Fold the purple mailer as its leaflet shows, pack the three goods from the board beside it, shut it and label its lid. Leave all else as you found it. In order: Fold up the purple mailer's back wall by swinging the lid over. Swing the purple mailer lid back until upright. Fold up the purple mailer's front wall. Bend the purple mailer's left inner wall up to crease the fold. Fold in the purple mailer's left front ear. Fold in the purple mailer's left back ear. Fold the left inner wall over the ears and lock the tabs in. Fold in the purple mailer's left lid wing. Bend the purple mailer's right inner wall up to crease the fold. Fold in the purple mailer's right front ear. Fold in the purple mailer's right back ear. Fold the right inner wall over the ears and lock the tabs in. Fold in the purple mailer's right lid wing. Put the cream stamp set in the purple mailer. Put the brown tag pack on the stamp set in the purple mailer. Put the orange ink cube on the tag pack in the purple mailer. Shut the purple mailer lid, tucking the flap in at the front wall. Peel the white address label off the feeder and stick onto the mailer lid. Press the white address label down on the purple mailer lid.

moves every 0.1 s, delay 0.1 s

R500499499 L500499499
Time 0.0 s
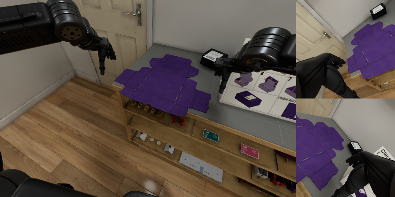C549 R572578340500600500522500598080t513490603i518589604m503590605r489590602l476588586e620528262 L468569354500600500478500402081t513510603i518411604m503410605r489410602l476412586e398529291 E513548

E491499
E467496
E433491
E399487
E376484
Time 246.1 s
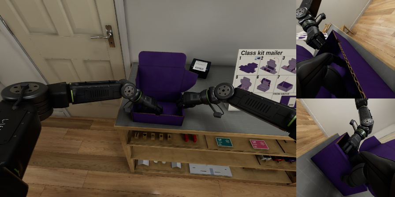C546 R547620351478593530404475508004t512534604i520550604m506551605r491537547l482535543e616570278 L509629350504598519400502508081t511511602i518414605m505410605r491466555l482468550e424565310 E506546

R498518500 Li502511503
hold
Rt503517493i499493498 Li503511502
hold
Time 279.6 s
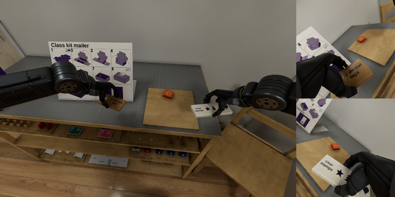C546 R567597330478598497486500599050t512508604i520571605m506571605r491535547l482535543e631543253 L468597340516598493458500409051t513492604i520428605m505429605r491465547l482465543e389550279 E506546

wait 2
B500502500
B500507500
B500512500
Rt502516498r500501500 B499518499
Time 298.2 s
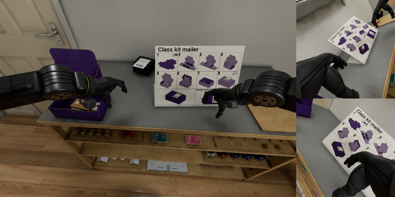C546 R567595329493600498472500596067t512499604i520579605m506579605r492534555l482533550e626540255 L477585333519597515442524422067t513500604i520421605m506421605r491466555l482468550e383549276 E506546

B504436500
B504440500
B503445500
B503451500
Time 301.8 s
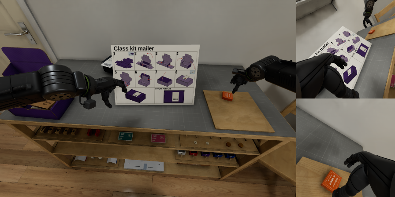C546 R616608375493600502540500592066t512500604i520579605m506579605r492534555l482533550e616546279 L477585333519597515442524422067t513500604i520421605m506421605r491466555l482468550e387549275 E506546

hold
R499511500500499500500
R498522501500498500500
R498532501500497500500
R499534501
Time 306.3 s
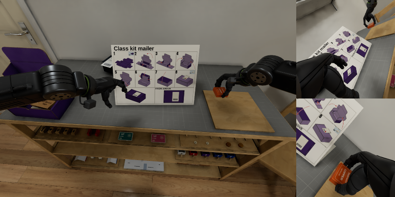C546 R585597354494600501495499600045t512511605i520569605m506569605r492535547l482535543e625540265 L477585333519597515442524422067t513500604i520421605m506421605r491466555l482468550e387548275 E506546

R447497461499478501500
R448498462500478501500
R453499466499480501500
R461500471499483500500
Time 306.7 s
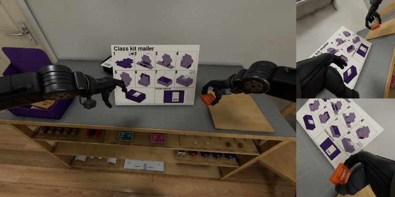C546 R568596341494600499470500595045t512511605i520569605m506569605r492535547l482535543e626540263 L477585333519597515442524422067t513500604i520421605m506421605r491466555l482468550e387548276 E506546

R474500481
R487499490500495501500
R496499496500498501500
Re499498501
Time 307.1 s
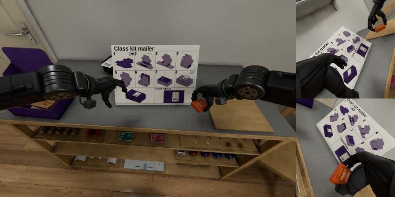C546 R558597334494600497457500590045t512511605i520569605m506569605r492535547l482535543e625540264 L477585333519597515442524422067t513500604i520421605m506421605r491466555l482468550e387548276 E506546

R500500499
hold
hold
hold
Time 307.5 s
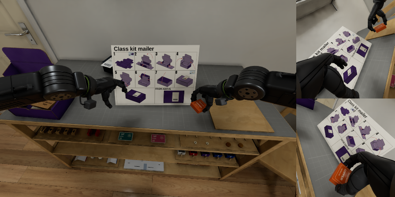C546 R557597334494600497456500590045t512511605i520569605m506569605r492535547l482535543e625539264 L477586333519597515442524422067t513500604i520421605m506421605r491466555l482468550e387548276 E506546

hold
B500502500
B499507500
B499514500
B498522500
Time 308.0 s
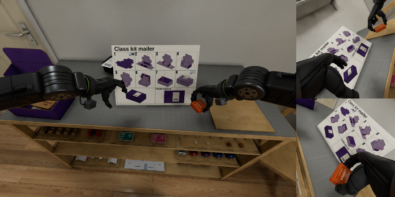C546 R557597334493600497456500590045t512511605i520569605m506569605r492535547l482535543e625539264 L476586333519597515442523422067t513500604i520421605m506421605r491466555l482468550e386548275 E506546

B497530500
B496537500
B496544500
B496550500
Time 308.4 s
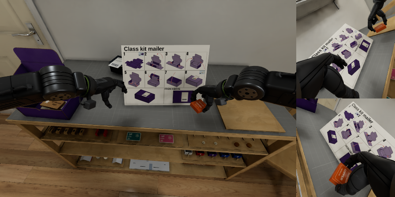C546 R557597334494600497456500590045t512511605i520569605m506569605r492535547l482535543e627539264 L476586333519597515442524422067t513500604i520421605m506421605r491466555l482468550e388548275 E506546

B495556500
B495560500
B494564500
B494568500
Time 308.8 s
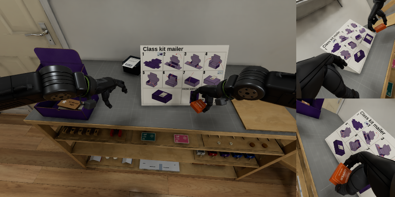C546 R557597334494600497456500590045t512511605i520569605m506569605r492535547l482535543e628539264 L477586333519597515442524422067t513500604i520421605m506421605r491466555l482468550e390548275 E506546

B494570500
B494572500
B493573501
B493573500
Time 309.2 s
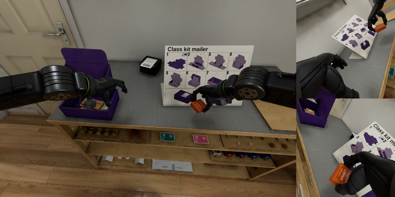C546 R557597334494600497456500590045t512511605i520569605m506569605r492535547l482535543e629539264 L477586333519597515442524422067t513500604i520421605m506421605r491466555l482468550e390548275 E506546

B494572500
B494570500
B494568500
B494564500
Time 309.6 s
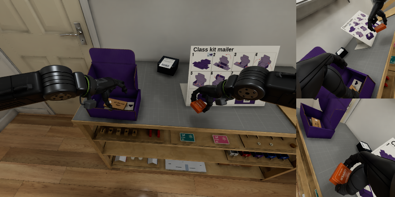C546 R557597334494600497456500590045t512511605i520569605m506569605r492535547l482535543e629539264 L477586333519597515442524422067t513500604i520421605m506421605r491466555l482468550e390548276 E506546

B494560500
B495555501
B496550500
B496544500
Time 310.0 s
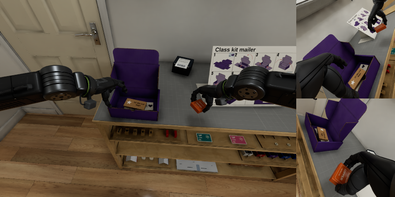C546 R557597334494600497456500590045t512511605i520569605m506569605r492535547l482535543e628539264 L477586333519597515442524422067t513500604i520421605m506421605r491466555l482468550e390548276 E506546

B496537500
B497530500
B498523500
B499515500
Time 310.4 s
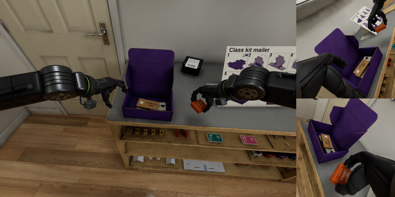C546 R558597334494600497456500590045t512511605i520569605m506569605r492535547l482535543e627539264 L477586333519597515442524422067t513500604i520421605m506421605r491466555l482468550e389548276 E506546

B500507500
hold
hold
hold
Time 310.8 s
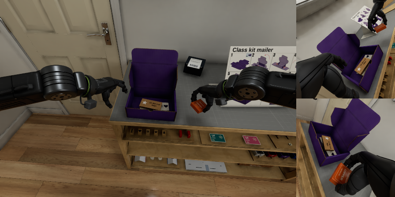C546 R558597334494600497456500590045t512511605i520569605m506569605r492535547l482535543e625539264 L477586333519597515442524422067t513500604i520421605m506421605r491466555l482468550e387548276 E506546

hold
hold
hold
hold
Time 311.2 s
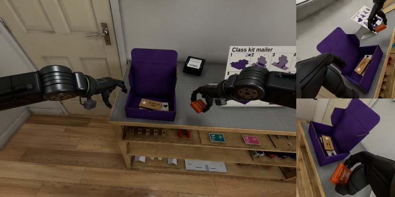C546 R557597334494600497456500590045t512511605i520569605m506569605r492535547l482535543e625539264 L477586333519597515442524422067t513500604i520421605m506421605r491466555l482468550e387548276 E506546

hold
R486501502
R470504505
R454506508
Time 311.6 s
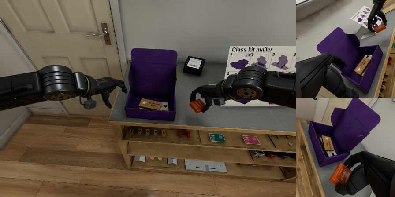C546 R555597335494600497456500590045t512511605i520569605m506569605r492535547l482535543e625539265 L477586333519597515442524422067t513500604i520421605m506421605r491466555l482468550e386548276 E506546

R447507510
R444507511500501500500e463496543
R444507512e459496542
R444507514501502500500
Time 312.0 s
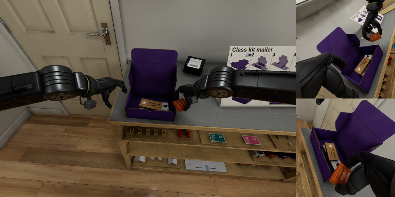C546 R538600338494600496456501590045t512511605i520569605m506569605r492535547l482535543e615538278 L477586333519597515442524422067t513500604i520421605m506421605r491466555l482468550e387548275 E506546

R445506516501502500500
R448505522501504501500
R453505526500505501500
R464506530501506501500
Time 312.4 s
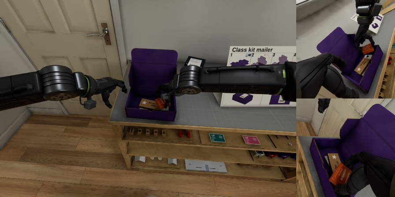C546 R519602345494600497459501591045t512511605i520569605m506569605r492535547l482535543e600539291 L477586333519597515442524422067t513500604i520421605m506421605r491466555l482468550e387548275 E506546

R476508531501506500500e465508518
R489512529501507500500e475509512
R498517525501507500500e481511509
R502525516501507501500e487516507
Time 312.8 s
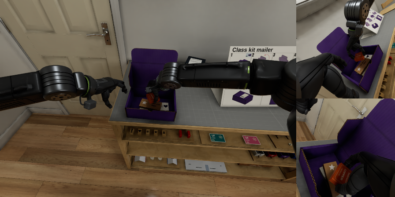C546 R511606355494600497466501594045t512511605i520569605m506569605r492535547l482535543e587541298 L477586333519597515442524422067t513500604i520421605m506421605r491466555l482468550e387548275 E506546

R503532508501506501500
R503534502
R502530499
R501519499
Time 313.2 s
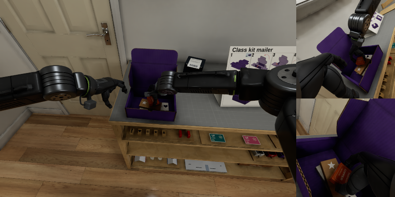C546 R511616358493600498472500596045t512511605i520569605m506569605r492535547l482535543e584547300 L477586333519597515442524422067t513500604i520421605m506421605r491466555l482468550e387548275 E506546

hold
R501502499
hold
hold
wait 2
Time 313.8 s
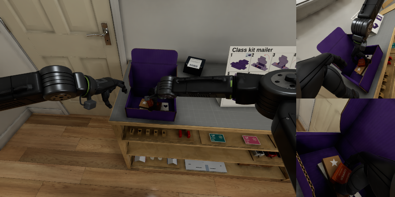C546 R511620358493600498472500596045t512511605i520569605m506569605r492535547l482535543e583551301 L477586333519597515442524422067t513500604i520421605m506421605r491466555l482468550e387548275 E506546

R502500499
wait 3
Rt501512499i499494500m500494500r500501500
Rt500504500i500498500m500498500
Rt500499500i500501500m500501500r500499500
Rt500499500i500501500r500499500
Rt500498500i500502500m500502500
Rt500498500i500502500m500502500
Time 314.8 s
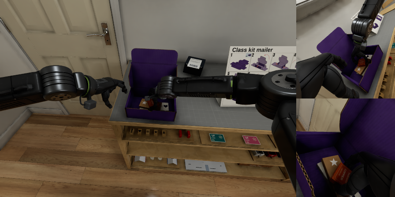C546 R512620358493600498472500596049t512509605i520571605m506571605r492535547l482535543e584551300 L477586333519597515442524422067t513500604i520421605m506421605r491466555l482468550e387548275 E506546

Rt500494500i500505500m500505500r500500501l500499501
R501499499t500491500i500508500m500508500r500498502
Ri500506500r500499505l500499504
Rr500499503
R501497499r500500502
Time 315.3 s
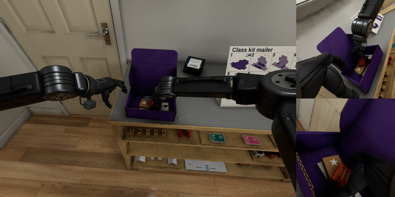C546 R512620358493600498472500596065t512501605i520578605m506578605r492533550l482534545e584551300 L477586333519597515442524422067t513500604i520421605m506421605r491466555l482468550e387548275 E506546

R501485499r499500504l501499503
R501472499r499501503
R500462499500498500500r500501503e502478498
R500462496500496500500l500500501e503476497
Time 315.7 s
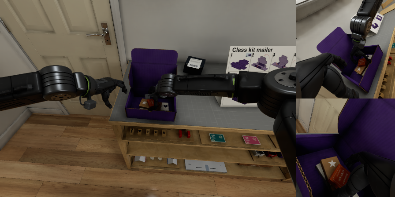C546 R512616358493600498472500596067t512499605i520579605m506579605r491534554l482533549e584549300 L477586333519597515442524422067t513500604i520421605m506421605r491466555l482468550e387548275 E506546

R500467489500494500500r500500501
R501475480500493500500
R507482471500493500500
R516487466500493500500
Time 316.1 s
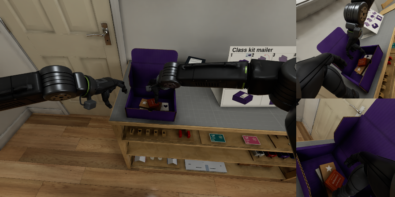C546 R512605356493600498466500594067t512499605i520579605m506579605r492534555l482533550e587541298 L477586333519597515442524422067t513500604i520421605m506421605r491466555l482468550e387548275 E506546

R529491467500493501500
R540492470501491502500
R552492477502488505500e554500463
R559491483504485508500e558502454
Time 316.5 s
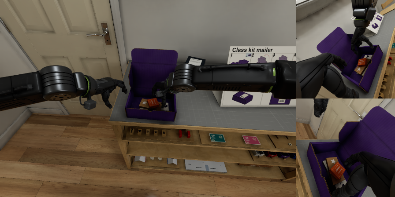C546 R519601345493600498459498591067t512499605i520579605m506579605r492534555l482533550e599539292 L477586333519597515442524422067t513500604i520421605m506421605r491466555l482468550e387548275 E506546

R563490489505483511500
R562489493506482512500
R560489496506482512500
R556489499506483512500
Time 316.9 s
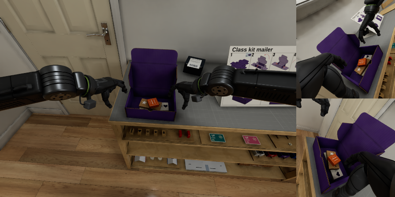C546 R539597341482598501443489581067t512499605i520579605m506579605r492534555l482533550e618541276 L477585333519597515442524422067t513500604i520421605m506421605r491466555l482468550e387548275 E506546

R550490500506485511500
R541491500505487510500
R526494499504491506500
R512497499
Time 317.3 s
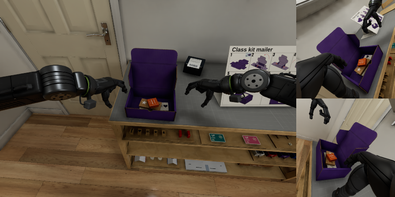C546 R556594341469595503432475569067t512499605i520579605m506579605r492534555l482533550e627549263 L477585333519597515442524422067t513500604i520421605m506421605r491466555l482468550e387548276 E506546

R503499499501498501500
hold
hold
hold
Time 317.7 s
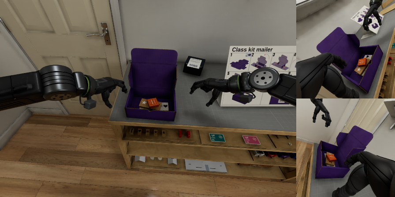C546 R559593341466594504429472565067t512499605i520579605m506579605r492534555l482533550e628551262 L477585333519597515442524422067t513500604i520421605m506421605r491466555l482468550e387548276 E506546

hold
hold
R498499499
hold
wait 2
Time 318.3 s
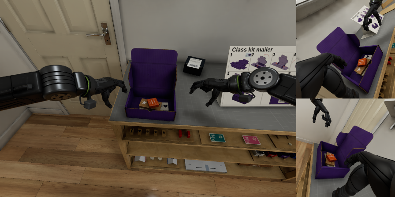C546 R559593341466594503429472565067t512499605i520579605m506579605r492534555l482533550e628551262 L477585333519597515442524422067t513500604i520421605m506421605r491466555l482468550e387548276 E506546

hold
Rt506494500i498502500m498507500r500499502l501500503
Rt506489498i498507499r500500503
Rt506487497i500507499m499507500r499500503l499500503
Rt505486495i501507499m500507499r499501504l499500503
Rt505489495i501507498m500507499l499500503
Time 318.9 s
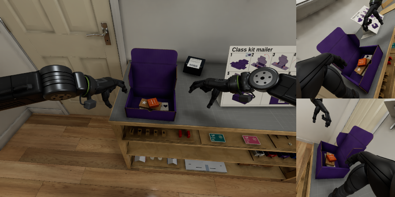C546 R559593341466594504429472565080t518489603i519585605m504586605r491534558l482533553e628551262 L477585333519597515442524422067t513500604i520421605m506421605r491466555l482468550e387548276 E506546

Rt506491496i501507498m500507499r499501504l499501503
Rt505494496i501506498m500507498r499501504l499501503
Rt504495497i500504498m500507498r500501504l500501503
Rt504495497i500503499m500507498r500501504l500501503
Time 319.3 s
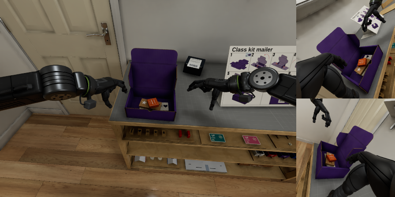C546 R559593341466594504429472565080t524480600i520593603m504594604r490534562l481533556e628551262 L477585333519597515442524422067t513500604i520421605m506421605r491466555l482468550e387548276 E506546

Rt503495497m500507498r500502504l500501503
Rt505495496i500503498m500507497r500502504l500501503
Rt506495496i500503499m500507497r500502504l500501503
Rt506495496m500507497r500502504l500502503
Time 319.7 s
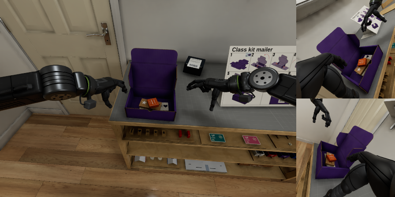C546 R559593341466594504429472565080t531477597i520597601m504604601r490536568l480534561e628551262 L477585333519597515442524422067t513500604i520421605m506421605r491466555l482468550e387548276 E506546

Rt506498497i501504498m500506497r500502504l500502503
Rt506497496m500506496r500502504l500502503 Lt500501500i500498500m499499500r500501501
Rt505496496m500506496r500503503l500502503 Lt500504500i499495500m499497500r500502510l500501503
Ri500502498m500506496r500503503l500502503 Lt500508499i498493499m499493500r499494532l500499522
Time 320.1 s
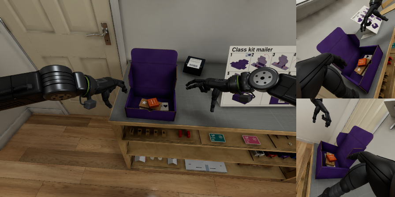C546 R559593341466594504429472565080t539474593i521601598m504613597r490539574l480537564e628551262 L477585333519597515442524422067t513500604i520421605m506421605r492466555l482468550e387548276 E506546

Rt503499498i500502498r500503503l500502503 Lt500509499i498494499m498491500r497465545l497480539
Rt506499497i500502498m500503498r500503503l500502503 Li499495499r498445534l493450532
Ri500505496m500503498r500503503l500503503 Lm499496500r499458514l494451514
Rt504500498i500506496r500503503l500503503 Lr501479500
